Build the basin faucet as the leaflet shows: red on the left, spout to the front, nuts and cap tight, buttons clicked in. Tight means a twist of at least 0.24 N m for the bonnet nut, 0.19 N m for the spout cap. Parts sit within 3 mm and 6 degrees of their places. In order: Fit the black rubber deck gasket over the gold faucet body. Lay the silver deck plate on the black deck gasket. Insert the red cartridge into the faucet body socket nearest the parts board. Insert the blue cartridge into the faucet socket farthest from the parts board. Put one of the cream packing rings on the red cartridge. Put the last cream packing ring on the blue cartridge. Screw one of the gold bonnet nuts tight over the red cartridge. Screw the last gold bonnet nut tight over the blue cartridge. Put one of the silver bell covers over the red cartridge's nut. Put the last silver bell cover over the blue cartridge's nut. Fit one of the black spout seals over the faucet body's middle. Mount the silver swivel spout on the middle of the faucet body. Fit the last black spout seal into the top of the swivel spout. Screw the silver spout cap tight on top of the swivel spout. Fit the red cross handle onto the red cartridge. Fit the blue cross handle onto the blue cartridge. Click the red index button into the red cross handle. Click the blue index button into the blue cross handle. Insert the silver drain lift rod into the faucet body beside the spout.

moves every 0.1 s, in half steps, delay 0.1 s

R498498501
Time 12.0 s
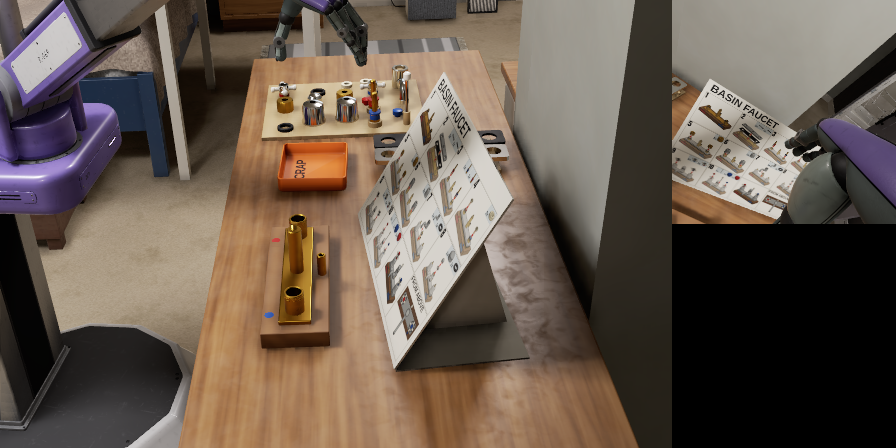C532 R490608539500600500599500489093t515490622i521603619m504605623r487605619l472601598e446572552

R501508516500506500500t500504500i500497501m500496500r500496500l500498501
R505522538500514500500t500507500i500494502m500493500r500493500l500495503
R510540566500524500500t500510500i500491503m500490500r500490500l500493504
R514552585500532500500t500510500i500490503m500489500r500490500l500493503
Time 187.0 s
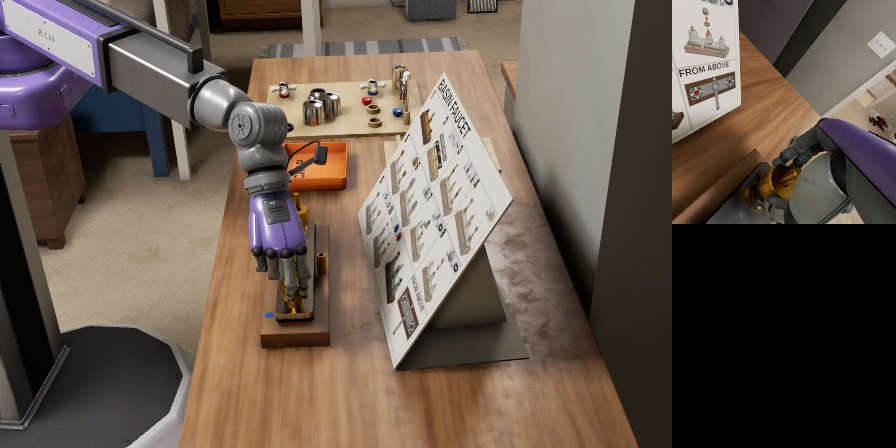C532 R477682505501600502512501401028t515526622i525568623m505569623r492528567l484530558e448629547

R500498500497624503500
R498498501499624504500r499500497
R498496501501610504500
R498496501501592504500
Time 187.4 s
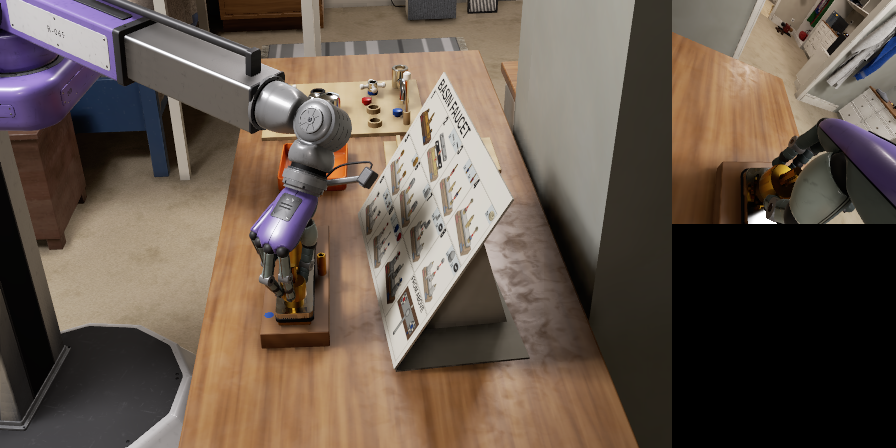C532 R477682505501600500434501425028t515525622i525568623m505569623r492529565l483531557e469629545

R498496501501558502500
R498496501501526502500
Rt504529488i496483496
Rt502521493i497488497m501489496l501500500
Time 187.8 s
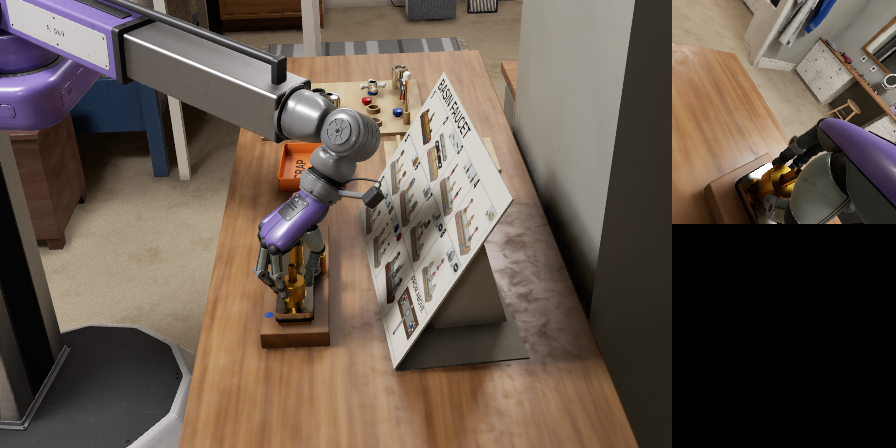C532 R477682505500600500412500452028t514525622i525568623m505569623r492529564l483531557e479629537

hold
Rt501514496i499491498m500493498r500500499
R499496502500502500500t500504499i500498499m499498499r500501500l500500501
Rt499500500i500501500m499500500r500500501
R498498501500500500500t500499500r499500500
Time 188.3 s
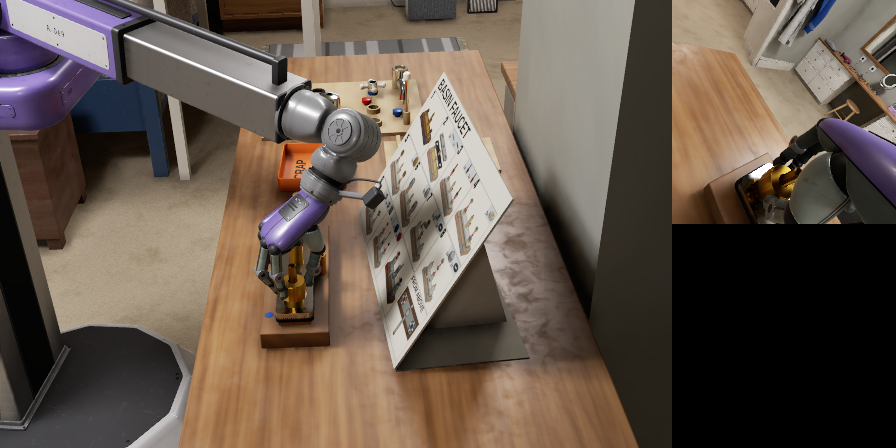C532 R477682505500600500412500453030t515525622i525569623m505570623r492529564l483531556e479629536

R498498501500490500500m500500499r500500499
R498498501500468500500t500499500i499500500m500501500r500500499
R499498502500442500500t500497500i500503500m500504500
R499498502500416500500t500493500i500507500m501508500r500500503l500500505
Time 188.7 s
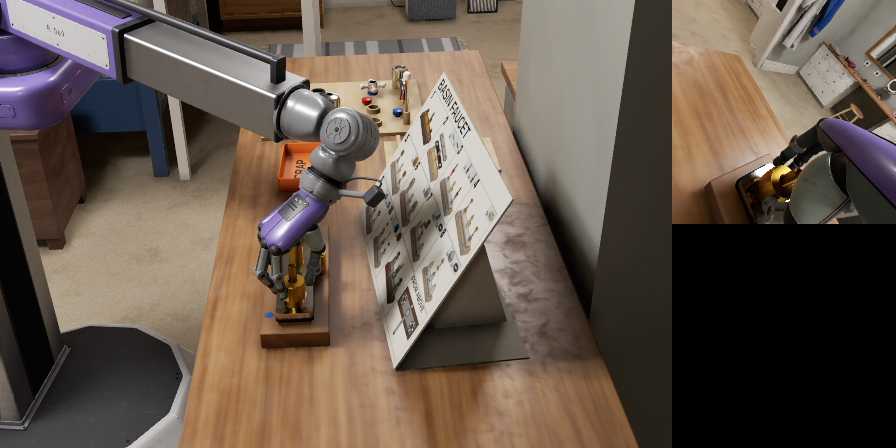C532 R477682505500600500416500445033t515523622i524570623m505571623r492529565l482531557e478629538

R499496502499400498500t500495500
R499496502499392498500m501503500r499501509l500501509
R499496502499390498500i499501500m501499500l500501506
R498498501499390498500r500502506
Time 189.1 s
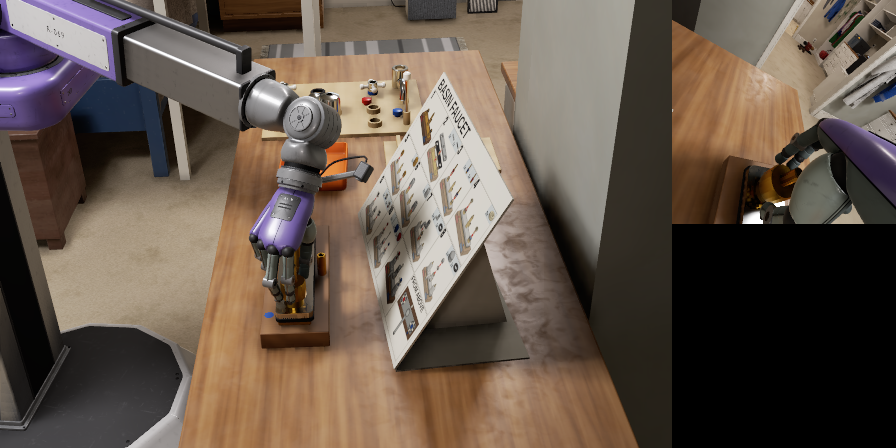C532 R477682505499600501466501406046t515517622i524577623m506579623r492529570l482531562e463629547

R496498501499390496500m500499500r500501503l500501502
R496498501499390496500t500501500r500501503l500501502
R496498501499392496500l500501504
R496498499499390498500
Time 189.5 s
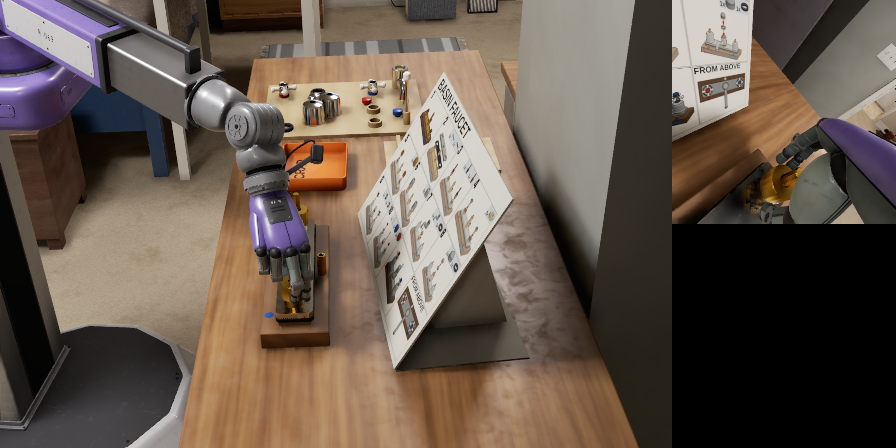C532 R477682506499600501541501409045t515517622i523577623m506577623r491531576l482532567e445629546

R496498499501390498500l500500503
R498498499501390498500
R499498498503392495500
R499496498503390497500
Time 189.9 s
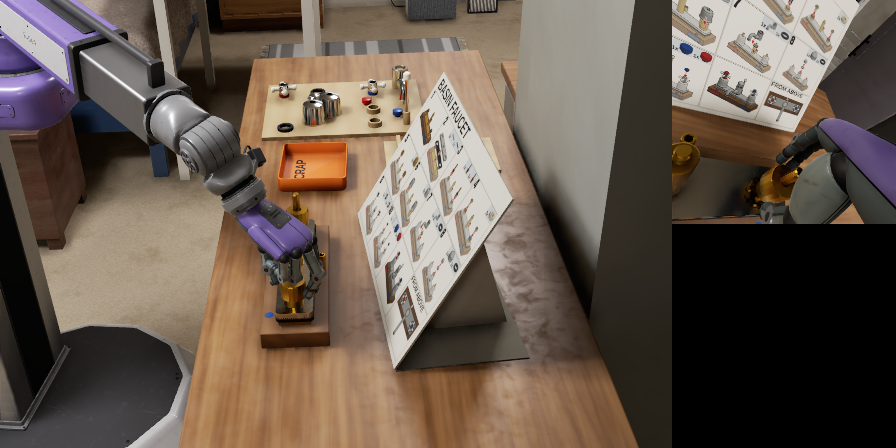C532 R477682506498600500592502461045t515518622i523577623m506577623r491531578l482532570e434629532

R498496499503390497500
R498498499502390499500
R499498498502394499500
R500496500504408499500
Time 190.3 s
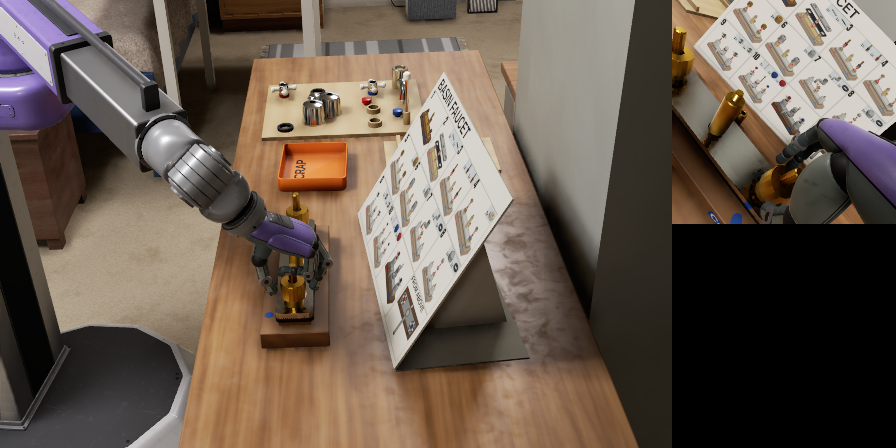C532 R476682506499600499593501536045t515518622i523577623m506577623r491531578l482532570e437629513

R500496500504434499500
R498498501502464501500
hold
hold
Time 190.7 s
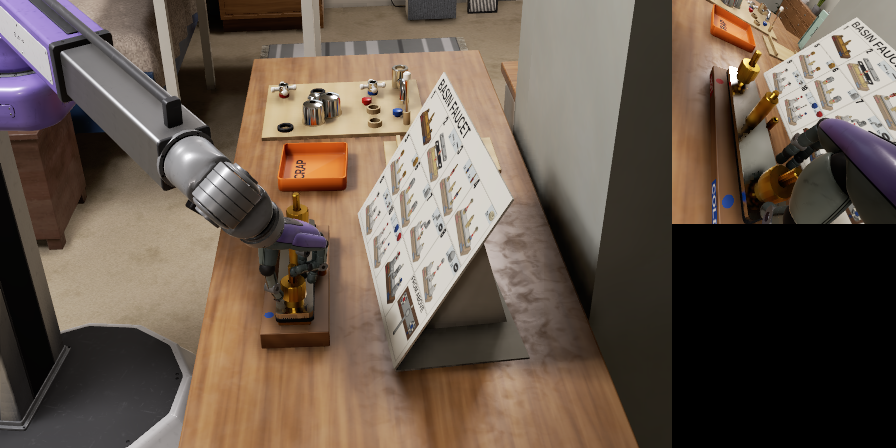C532 R477682505500600500566500575045t515518622i523577623m506577623r491531578l482532570e446629502

Ri500499500m500499500
Rt500504500i500495500m500496500
Rt500505500i500494500m500495500
Rt500505500i500494500m500495500
R499498502500498500500t500504500i500494500m500495500
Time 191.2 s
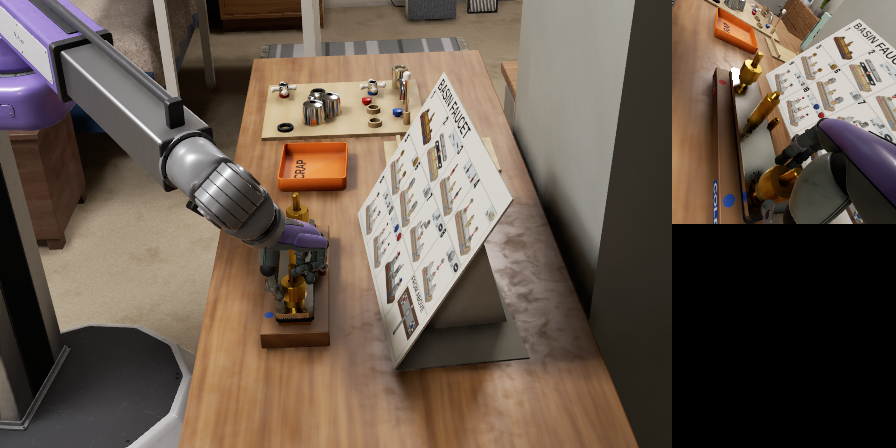C532 R476682505500600500565500576038t515521622i523573623m506574623r491531578l482532570e446629502

Rt500504500i500494500m500495500
Rt500499500i500499500m500498500
R498498501500506500500t501512496i499493498m500495498r500500498l501500499
R498498501500530500500t503524492i499487497m500490496r500499496l501499497
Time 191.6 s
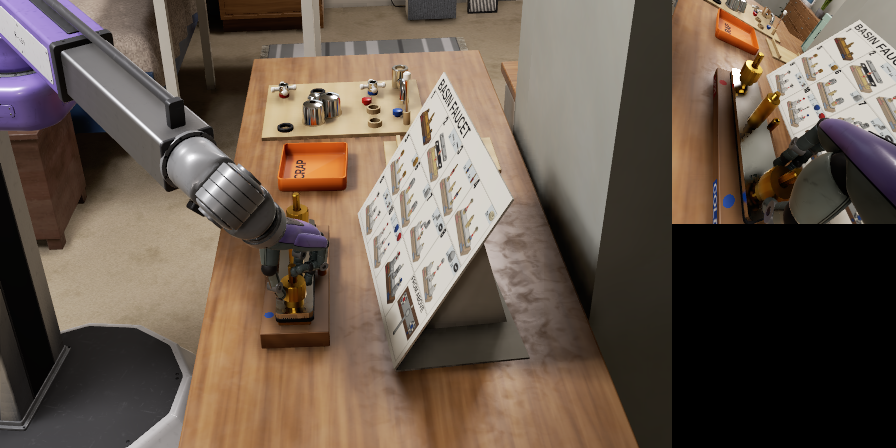C532 R477682506500600500565500576033t515522623i524569623m506570623r491531578l482532570e446629502

R498498501500558500500t504533487i498483496m499485494l502499496
R499498502499588498500t504531488i498483496m499485494r500499496l502499496
R501498502498610501500t503528490i498484496m499486495r500499496l502500496
R501498502498620501500t504531488i498483495m500485494r500499496l501500496
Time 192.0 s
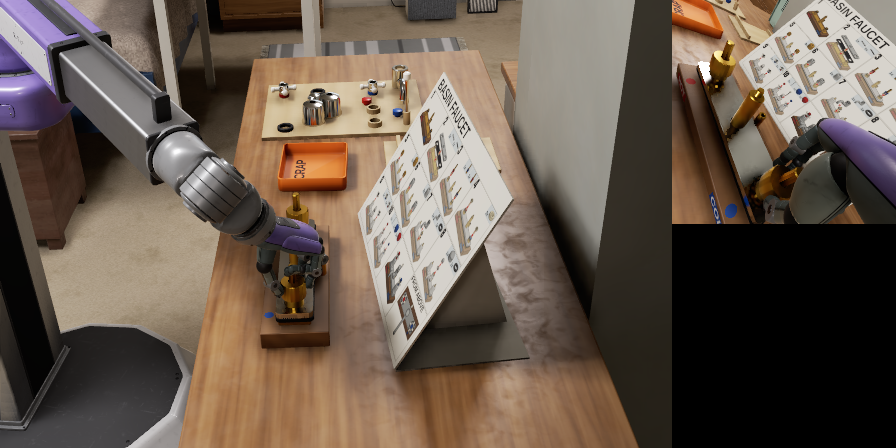C532 R477682505499600501588500548029t515525622i524568623m506569622r492530575l483531566e439629509

R500498500498622501500r500499496l501499496
R498498501498620499500i497484496r500499496l501499496
R498498501498618499500r500499496
R499498502496614501500m499484494r500499496l500500498
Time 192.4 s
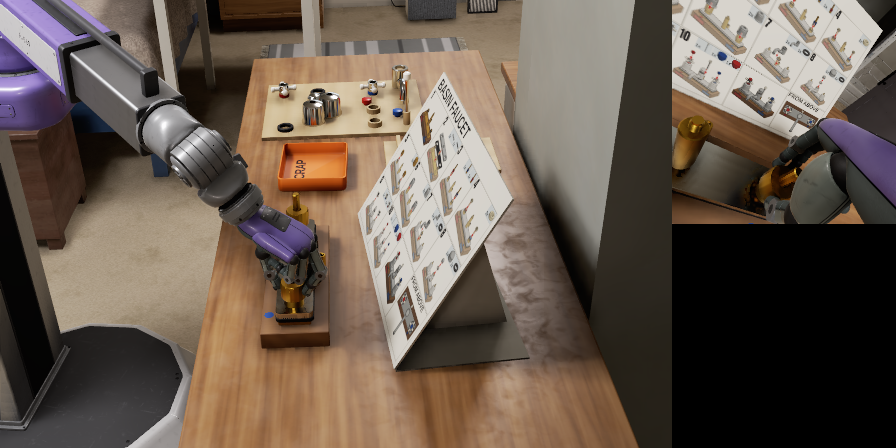C532 R477682505499600502594501467029t514525622i525567623m507569622r492529570l484530561e434629530

R501498502496614501500t505530488i497482495r500499496
R500498500498614501500
R500498500499620502500r500500497l500501499
R500498500499624502500
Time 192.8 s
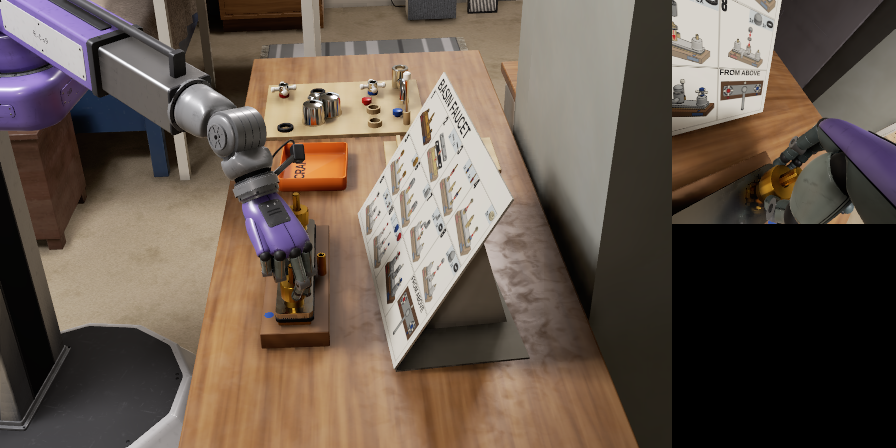C532 R477682505501600502543501410029t514525622i524568623m507570623r492528567l483530558e443629545

R500498500497624505500
R498498501499624504500
R498498501499624504500t506530488r500501498
R498498501501610502500
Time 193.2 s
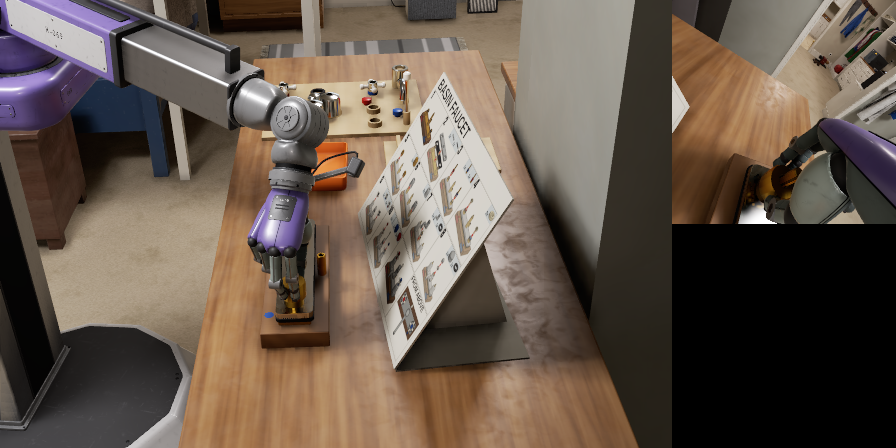C532 R477683505501600501460501408029t514525622i524568623m507570623r492528565l483531557e464629547

R500498500501590504500
R498496501501558504500
R500496500501526504500
hold
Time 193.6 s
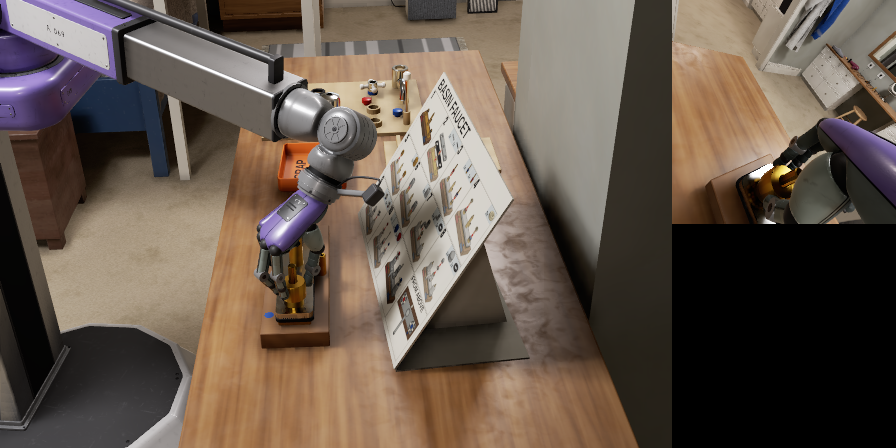C532 R477683505500600499414500450029t515525622i524568623m507569623r492529564l483531557e479630537

Rt504525491i498485497m499487496r499500498l501500500
Rt504524492i498486497
R499498502t503516495i499490498m499491497r500500499
R499498502500502500500t501504499i500497499m500498499r501500500l500500501
Rt500499500i500500499m501500500
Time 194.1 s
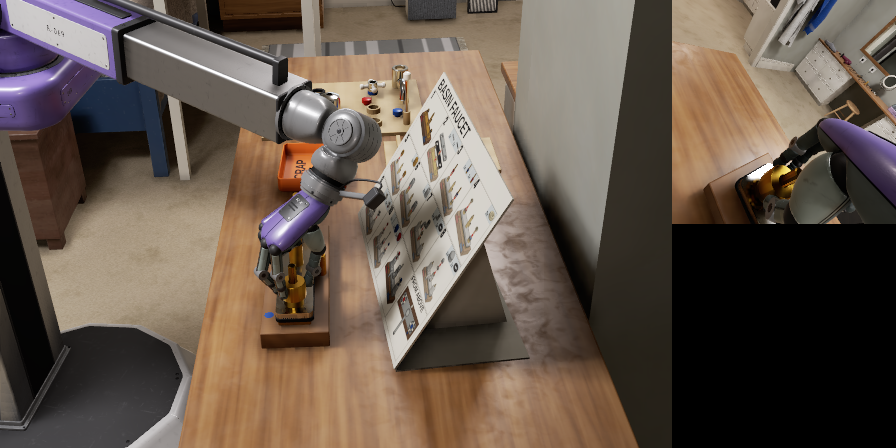C532 R477682505500600500412500452029t515525622i524568623m506570623r492529564l483531556e479630537

Ri499500500m501500500
R498498501500492500500i499500500m500500499r499500500
R498498501500468500500t500499500i500501500m500501499
R499498502499442498500t500497500i500503500m500503500
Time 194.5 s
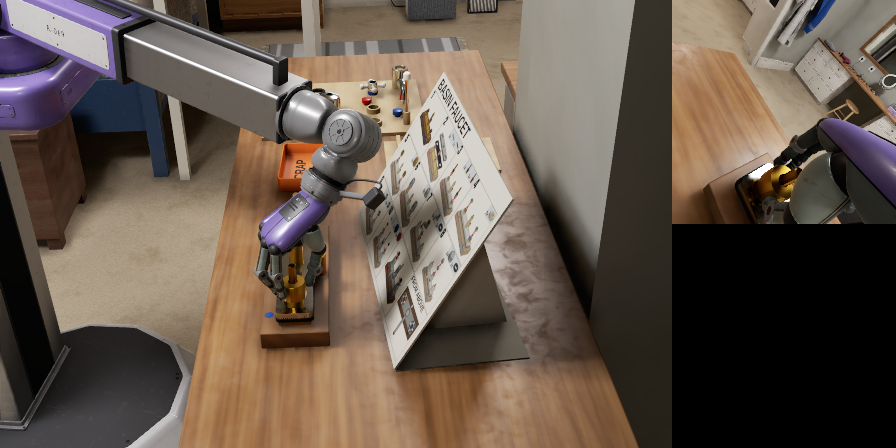C532 R477682505500600500413500451033t515523622i524570623m507571623r493529564l483531557e479630537

R499498502499416498500t500493500i500508500m500508500r500500503l500500504
R499498502500400500500t500495500r499501509l501499506
R498496501500392500500i500503500m500503500l500501506
R498496501499390498500m500499500l500501504
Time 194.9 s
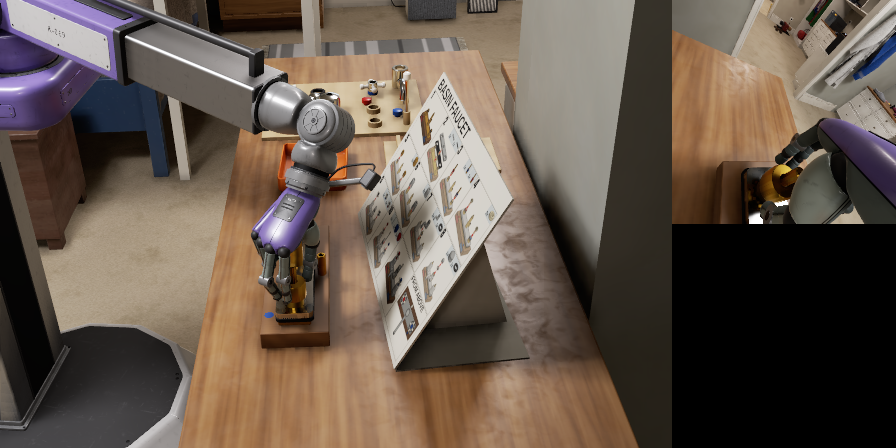C532 R477683505500600501449500414045t515517622i524577623m507578623r492529568l482530560e468629545

R497498503499388498500t500501500r500501503l500501503
R496498501499388498500r500501503
R496498501499390496500r500501503l500501502
R496498499499390496500r500501503l500501506
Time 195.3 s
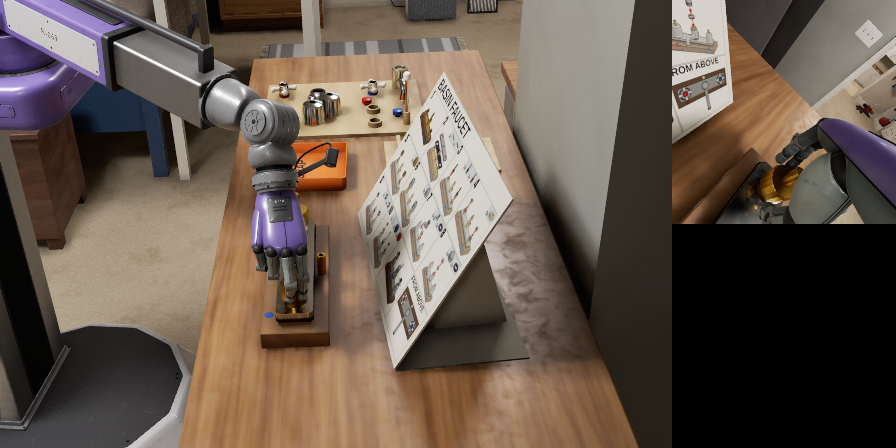C532 R477683506498600501523501403045t515518622i524577623m507577623r491530575l482531565e449629547

R496498501499392496500
R496498499501392498500
R498498499501392498500
R498496499501388498500
